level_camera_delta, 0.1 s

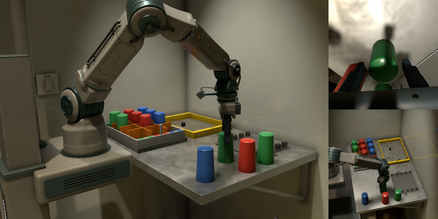R 203 324 1048, 0 100 0, 9 0 100, 65. Base. Camera 413, -1 21 98, 100 3 0

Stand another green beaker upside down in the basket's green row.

R500500500500500500480 B500500500
